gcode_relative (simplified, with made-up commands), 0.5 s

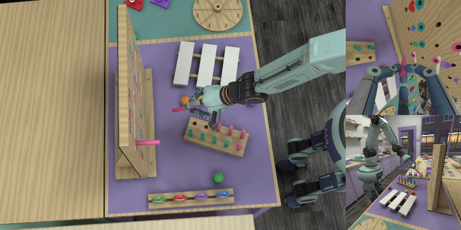R 556 -108 230, 70 -12 -71, 47 -67 58, 7, tips 0 -13 144, 9 6 144, -9 6 144. Base. Camera 573 342 1368, 3 -35 -94, -100 6 -6

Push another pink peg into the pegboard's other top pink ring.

G91 G1 X31.8 Y-6.2 Z50.7 A-8.2 B-26.5 C9.1 S13.8
M100 (index) 0.8 -0.9 1.3
M100 (middle) 0.1 -1.1 0.3
